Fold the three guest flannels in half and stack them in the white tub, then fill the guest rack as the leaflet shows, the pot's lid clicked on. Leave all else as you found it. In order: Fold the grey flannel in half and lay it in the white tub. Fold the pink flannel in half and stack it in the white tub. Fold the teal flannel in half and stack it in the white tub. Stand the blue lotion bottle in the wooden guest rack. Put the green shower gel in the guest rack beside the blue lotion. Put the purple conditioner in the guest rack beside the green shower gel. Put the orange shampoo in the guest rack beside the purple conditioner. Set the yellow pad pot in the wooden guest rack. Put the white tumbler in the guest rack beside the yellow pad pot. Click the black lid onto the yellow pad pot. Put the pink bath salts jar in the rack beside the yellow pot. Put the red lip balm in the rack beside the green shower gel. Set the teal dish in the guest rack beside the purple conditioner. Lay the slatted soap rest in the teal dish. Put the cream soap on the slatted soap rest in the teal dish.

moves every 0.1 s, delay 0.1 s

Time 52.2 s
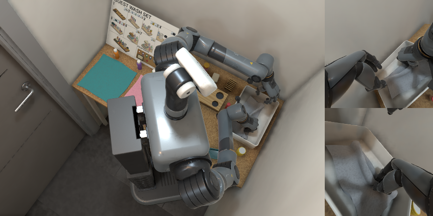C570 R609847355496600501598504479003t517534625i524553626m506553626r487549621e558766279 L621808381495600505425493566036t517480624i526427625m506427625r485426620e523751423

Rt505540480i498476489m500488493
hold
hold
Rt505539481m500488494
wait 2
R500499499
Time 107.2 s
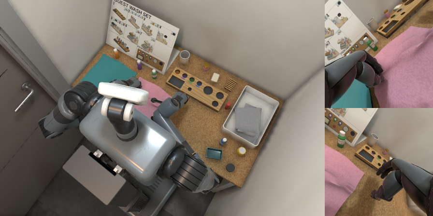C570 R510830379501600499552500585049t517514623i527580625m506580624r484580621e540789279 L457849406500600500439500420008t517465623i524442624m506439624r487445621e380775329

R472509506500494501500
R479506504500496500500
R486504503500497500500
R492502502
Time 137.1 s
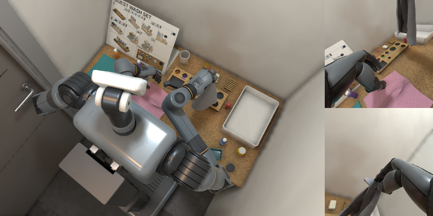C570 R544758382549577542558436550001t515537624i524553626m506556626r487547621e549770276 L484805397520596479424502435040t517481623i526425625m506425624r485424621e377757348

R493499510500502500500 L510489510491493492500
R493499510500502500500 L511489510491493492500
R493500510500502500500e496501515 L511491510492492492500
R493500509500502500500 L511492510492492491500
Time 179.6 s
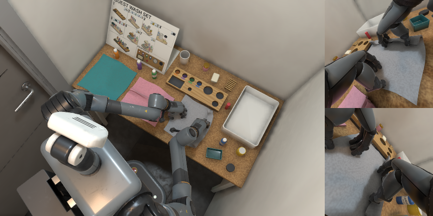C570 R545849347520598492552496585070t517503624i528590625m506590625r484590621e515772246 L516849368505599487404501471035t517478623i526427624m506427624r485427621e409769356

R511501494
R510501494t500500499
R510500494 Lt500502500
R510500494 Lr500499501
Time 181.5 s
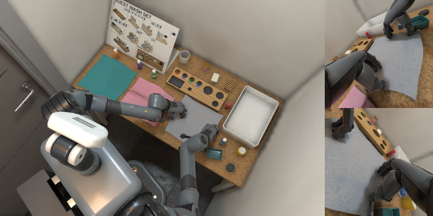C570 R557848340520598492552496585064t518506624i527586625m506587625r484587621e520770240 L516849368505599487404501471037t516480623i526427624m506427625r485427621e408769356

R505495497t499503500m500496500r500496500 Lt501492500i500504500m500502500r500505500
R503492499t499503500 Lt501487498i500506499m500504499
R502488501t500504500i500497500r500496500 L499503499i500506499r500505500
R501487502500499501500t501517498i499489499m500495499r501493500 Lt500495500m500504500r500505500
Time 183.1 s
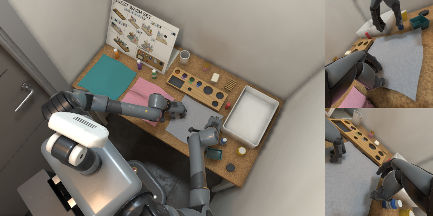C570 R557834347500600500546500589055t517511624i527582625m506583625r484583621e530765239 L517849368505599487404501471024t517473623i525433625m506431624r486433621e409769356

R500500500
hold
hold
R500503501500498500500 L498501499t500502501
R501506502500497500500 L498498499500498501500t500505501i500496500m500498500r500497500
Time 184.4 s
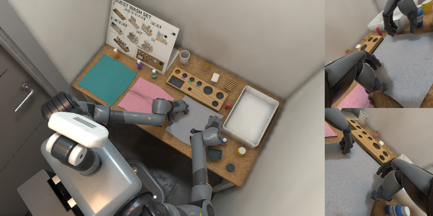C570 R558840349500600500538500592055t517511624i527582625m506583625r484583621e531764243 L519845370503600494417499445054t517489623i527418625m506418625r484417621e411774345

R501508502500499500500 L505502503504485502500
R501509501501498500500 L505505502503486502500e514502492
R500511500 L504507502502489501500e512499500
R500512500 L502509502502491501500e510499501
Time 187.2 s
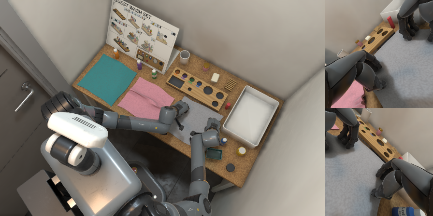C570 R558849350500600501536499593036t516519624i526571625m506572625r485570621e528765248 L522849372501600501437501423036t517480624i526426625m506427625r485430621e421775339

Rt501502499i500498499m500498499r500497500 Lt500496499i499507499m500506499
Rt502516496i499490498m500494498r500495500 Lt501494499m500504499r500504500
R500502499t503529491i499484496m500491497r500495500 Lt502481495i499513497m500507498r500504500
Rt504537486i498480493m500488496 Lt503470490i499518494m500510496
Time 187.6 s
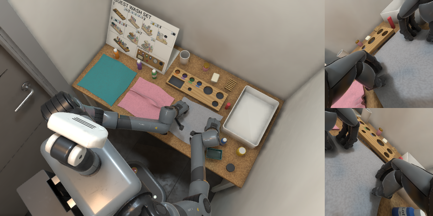C570 R558849350500600501536499593022t517527623i525564624m506567624r486563621e528765248 L522849372501600501437501423025t517474623i525432625m506432625r486436621e421775339

R501502499t503525490i499485495r500497500 Lt503472489i499517494m500511496r500503500
Rt502514495i499489497m500494499r500497500 Lt502486495i499509497m500508498r500503500
Rt501508497i499493498m500496499 Lt501495499i499506499m500504500r500503500
R500502499t500504499i500494499m500496500r500497500 Lt500499500i500505499m500503500r500503500
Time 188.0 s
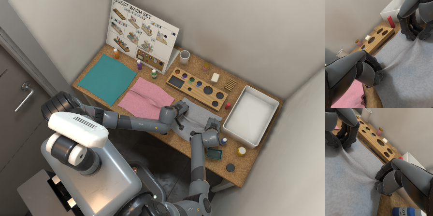C570 R558849350500600501536499593005t518539620i525559623m506562623r486560621e528765248 L522850372501600501437501422003t518458620i525440623m506438623r486439621e421775339

Rt500502500i500496499m500497500r500497499 L499503500t500501501i500504500m500503500r500503500
Rt500499501i500497500m500498500 Lt500503501i500503500r500503500
Rt500498501i500498500r500498500 Lt500504501i500501500m500502500
Rt500498501i500499500 L498503499t500503501r500502500
Rt500497501m500499500 Lt500503501
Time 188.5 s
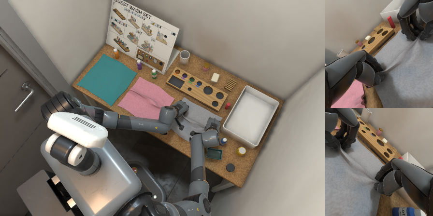C570 R558849350500600501536499593007t518537622i525559624m506562624r487557621e528765248 L522849372501600501437501422006t518462621i525441624m506439624r487443621e421775339

Rr500499500 Lt499503501
Rt500497501 Li500500501m500501500
Ri500501501 Lt499503501
Li500499500
hold
Rr500499500
Rt500506499i500496499m500497500 Lt501494499i500504499m500504499
R500502499t501517494i499490496m500494498 L499502499t502483494i499510497m500507498
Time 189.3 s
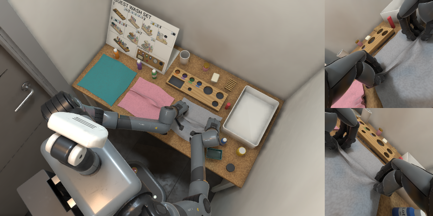C570 R558849350500600501536499593010t517534623i525559625m506561624r487555621e528765248 L522849372501600501437501423010t517466623i525440624m506439624r487444621e421775339

R500501499t503528488i499483493m500490496 Lt503473488i499516494m500510496
Rt504530486i498482492m500490496r500499500 L499501500t504473487i499517493m500510496r500501500
Lt504474487
Ri498482492m500490496r500498500 Li499517493m500510496r500501500
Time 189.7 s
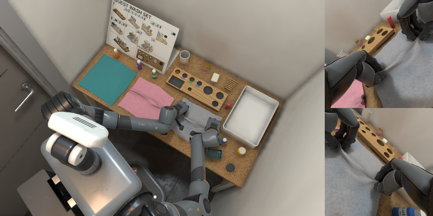C570 R558849350500600501536499593004t517537622i524557624m506559624r487555621e528765248 L522849372501600501437501422002t517460621i525442624m506441624r487445621e421775339

R501500499t504529486i498481492 Lt504474487i499518493r500502500
Rr500498499
Rt504530486i498480492m500490496r500498499 Lm500510496
Rm500489496 Lt504473487i498519493m500511496
Rt504530485r500498500 Lr500501500
Rt504531485i498479491m500489495r500497500 Li498519492m500511495
Rm500489495 Lt504471486i498520492m500512495r500502500
R500501499499500500500 L498502500
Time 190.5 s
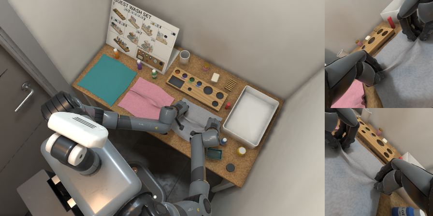C570 R558849350500600501536499593003t517537623i524557625m506557625r487552622e528765248 L522849372501600501437501422001t517460622i524443625m506442625r487448621e421775339

Ri498479491 Li498520491
Rt504532484m500489495 Lm500513495r500502500
Lt504470485i498521491
R500500499i498478490r500498499 L498500499m500513494
R500496499 L498497499
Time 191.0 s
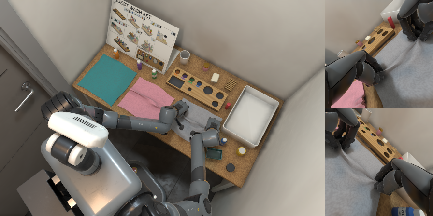C570 R558848350500600500536500593003t517537623i524557625m506557625r487551622e529765248 L522849372501600501437501422001t517460622i524443625m506443625r487450622e420775339

R500491500m500489495 L499492499
R500486501 L500486500t505469484
R499482501 L501481500i498521490r500501499
R498480501t504533484 L501479499
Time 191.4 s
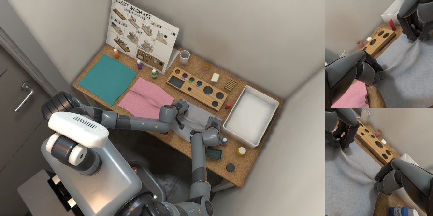C570 R558843350500600500536500593003t517537623i524557625m506556625r487551621e530764246 L522843371500600501437501422000t517460622i524443625m506443625r487450621e419775339

R499479500 L501478499
R499478501 L501478499
R500477501 L501478500
R500477501 L500478500
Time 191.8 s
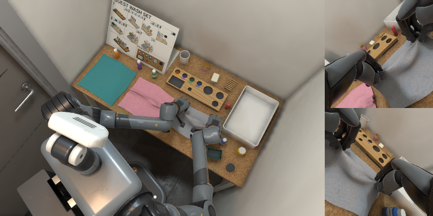C570 R558834350500600500536500593003t517537623i524557625m506557625r487551621e533762242 L522834371500600501437501423000t517460622i524443625m506443625r487451620e417775339

R500478500 L500478501
R499479500 L500478501e498499506
R498479500500501500500 L500479501500501500500
R498479500500502500500 L499480501499502500500
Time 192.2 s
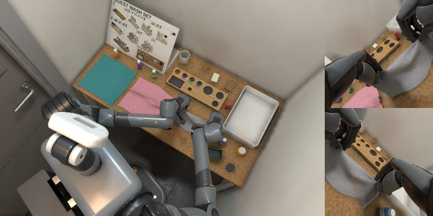C570 R558825350500600500536500593003t517537623i524557625m506557625r487551621e535761240 L522825371500600501437501423000t517460622i524443625m506443625r487451620e417775340

R495481499500503501500 L498481503499504501500
R492483498500504500500e502498496 L498483504500506501500
R490485498500506500500 L498485506500508500500
R489486498500507500500 L496487507500509500500
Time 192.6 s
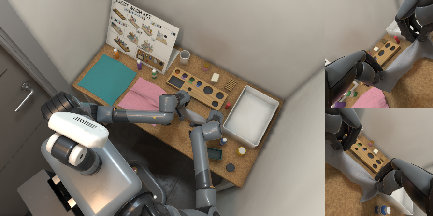C570 R555816350500600500543500590003t517537623i524557625m506557625r487551621e535760238 L521817373500600500430500429000t517460622i524443625m506443625r487451620e414774344

R486488497500508500500 L496487508500510500500
R485488497499508500500 L496488509500511500500
R485488497499509500500 L496488509500511500500
R485489497500509500500 L496489509499511500500
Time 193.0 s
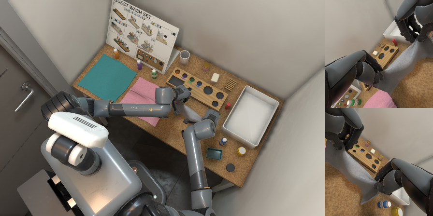C570 R548811348500600500554500584003t516537623i524557625m506557625r487551621e532763237 L520811377500600501420500441000t517460622i524443625m506443625r487451620e411772350

R484490497500509500500 L496489509499512500500
R484489498500509500500 L496489508500512500500
R483489498500509500500 L496489508500511500500
R483489498499509500500 L497490508500511500500
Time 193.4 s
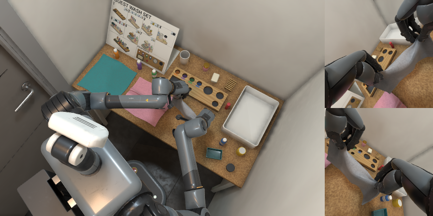C570 R542807347500600501564500577003t516537623i524557625m506557625r487551621e528766237 L518807380500600500411500454000t517460622i524443625m506444625r487451620e408769355

R483490499499509500500 L497490507500512500500m500512494
R483491499500509500500 L497490507500512500500
R483491499500509500500 L498490507499511500500
R483491500500508500500 L498491506499511500500
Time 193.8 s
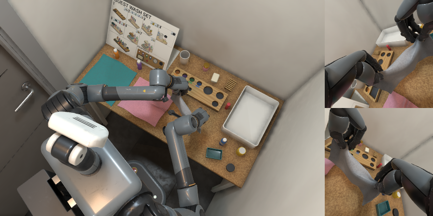C570 R535803347500600500574500568003t515537623i524557625m506557625r487551621e524768240 L517803383500600501405500470000t518460622i524443625m506444625r487451620e406765361

R483491500499508500500 L498492506500512500500
R482493500499509500500 L498493506500512500500
R482495501500509500500 L498494506500511500500
R482496501500509500500 L497496505499511500500
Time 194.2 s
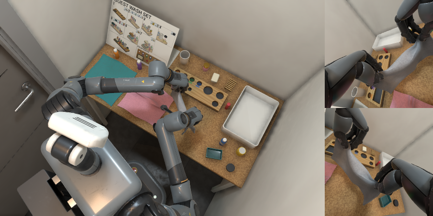C570 R527799347500600500582500557003t515537623i524556625m506557625r487551621e519771244 L516799386500600501401500487000t518460622i524443625m506444625r487451620e404760367

R482497501500509500500 L498498504499511500500
R482499501500509500500 L499499504500512500500
R482500502499509500500m500488494e490502512 L498500504500512500500
R482500502499509500500 L498499504500511500500
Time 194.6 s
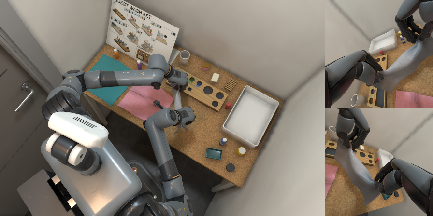C570 R518799347500600500590500544003t514537623i524556625m506557625r487551621e512773250 L515799387500600500400500507000t518460622i524443625m506444625r487451620e404755373

R484499502500508500500 L499499504500510500500
R485500502500507500500 L499500503500509501500
R488500501500506500500 L499500502500508500500
R492500500500504500500 L499500501500506500500
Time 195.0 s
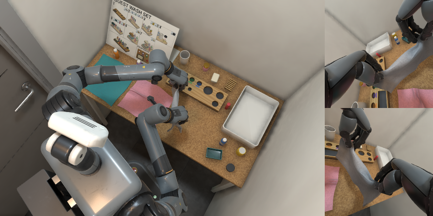C570 R512798348500600500594500534003t514537623i524556625m506557625r487552621e507773254 L515798389500600501402500521000t518460622i524443625m506444625r487451620e405753375

R496500500500502500500 L499500501
hold
hold
R500500500
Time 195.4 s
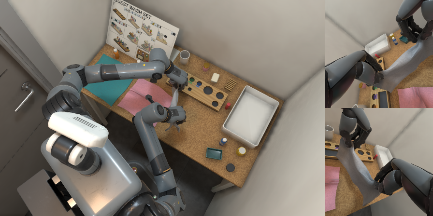C570 R511798348500600500595500532003t514537623i524556625m506557625r487552621e506773254 L515798389500600500403500523000t518460622i524443625m506444625r487451620e405752376

hold
hold
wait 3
B504500500
B515500501
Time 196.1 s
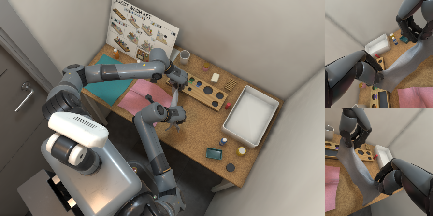C570 R511798348500600500595500532003t514537623i524556625m506557625r487552621e506773254 L515798389500600500403500523000t518460622i524443625m506444625r487451620e405752376

B529500502
B542500504
L505504504499501501500 B552501505
B558501505
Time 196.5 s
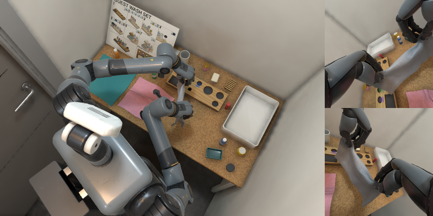C570 R524798359500600500595500532003t514537623i524556625m506557625r487552621e519773266 L528798400500600500403500523000t518460622i524443625m506444625r487451620e418752387

B559501503
B556500501
B549500501
B539500501
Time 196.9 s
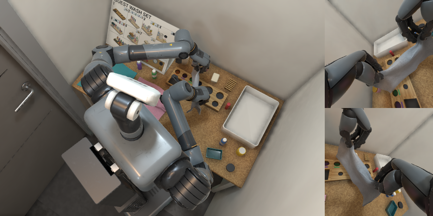C570 R542799376500600500595500533003t514537623i524556625m506557625r487552621e537773282 L546799417500600500403500523000t518460622i524443625m506444625r487451620e436752403

B526500501
B512500500
B505500492
B507500478
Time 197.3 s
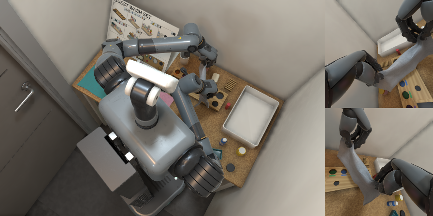C570 R548799382499600500594501533003t514537623i524556625m506557625r487552621e542773287 L551799422500600500403500522000t518460622i524443625m506444625r487451620e441752407

L500498498 B513500460
R505502500 B518499446
L508503502 B522499437
Rr500497499 Li498522490 B525499432
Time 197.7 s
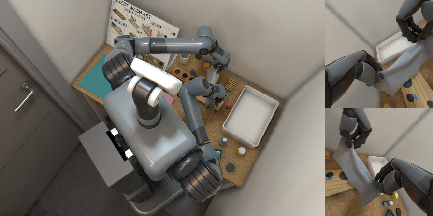C570 R561798375500600500598500521003t513537623i524556625m506557625r487552621e545773283 L570798415500600500406500535000t518459622i524443625m506444625r487451620e456752413

R500499499500501500500 B526499431
B525499432
B522499437
B519499446
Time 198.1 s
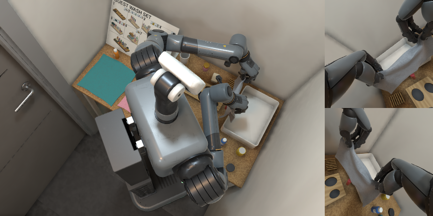C570 R587798360500600500600500497003t512537623i524555625m506557625r487552622e550773273 L604798397500600500416500555000t519459622i524443625m506444625r487451620e497752422

Rr501494497 B515500459
B510500475
L497499501 B505500489
R496498501 L496499502
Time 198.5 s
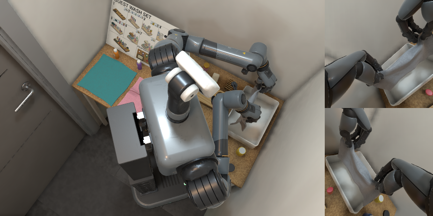C570 R596799352500600500599500488003t512537623i524555625m506557625r487551621e551773270 L616799388500600500422500562000t519459622i524442625m506444625r487451620e511752422

hold
L499499501
hold
hold
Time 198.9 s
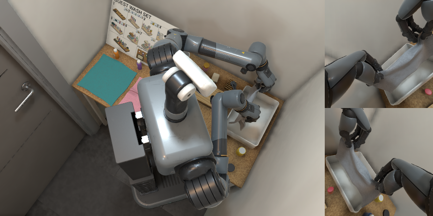C570 R595798353500600500599500489003t512537623i524555625m506557625r487551621e551773270 L615798388500600500422500562000t519459622i524442625m506444625r487451620e511752422

hold
hold
hold
hold
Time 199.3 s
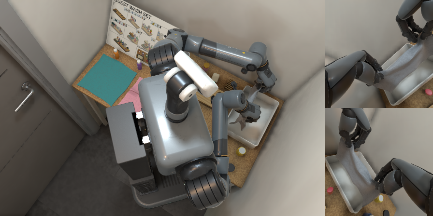C570 R595798353500600500599500489003t512537623i524555625m506557625r487551621e551773270 L615798388500600500422500562000t519459622i524442625m506444625r487451620e511752422

hold
hold
hold
hold
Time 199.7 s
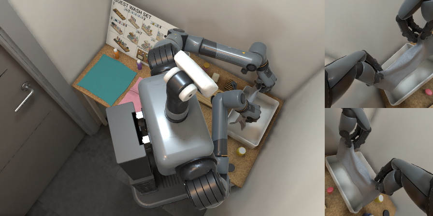C570 R595798353500600500599500489003t512537623i524555625m506557625r487551621e551773270 L616798388500600500422500562000t519459622i524442625m506444625r487451620e511752422

hold
R502500499500500498500 L503500499499500498500
R506500497499501496500 L506500497497500497500
R509500495499501493500 L509500495496500495500
R511500494499501491500 L512500494495500493500
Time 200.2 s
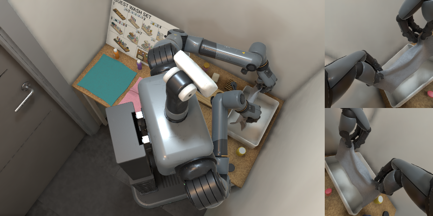C570 R597798352504600499599496488003t512537623i524555625m506558625r487551621e552773269 L617798387503600497422504562000t519459622i524442625m506444625r487451620e511753421

R513500492499502490500 L514500493494501492500
R515500491498502489500 L516500492493501491500
R515500492498502488500 L517500492492500491500
R515501492498502488500 L516501492492500491500
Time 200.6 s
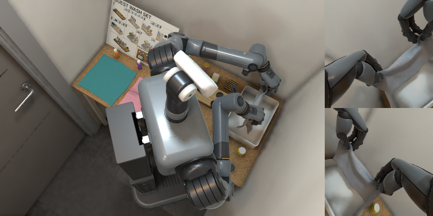C570 R603798349520598496597480486003t512537623i524555625m506558626r487551621e554773266 L624798384515598488424520561000t519459622i524442625m506444625r487451620e512756418

R515501492499502489500t509533484 L516501492493500491500
R515501491498501489500 L516501492493500490500
R515502491498501488500 L516501491492500490500
R515503491498502488500i498479490 L515503492493500491500
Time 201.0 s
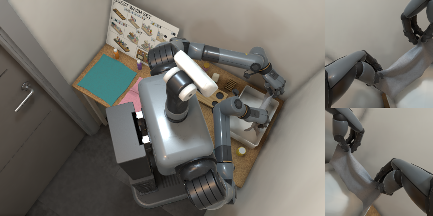C570 R611799345536593493592463485003t512538622i524556625m506558626r487550621e557772263 L632799380529593477428537558000t519459622i524442625m506444625r487451620e514759414

R515504491498502489500 L515504491493500491500
R515505491498502489500 L516504491493500491500
R514506491498502490500m500486493 L515505491493500492500
R513507492498502490500e508496497 L514507491494500492500
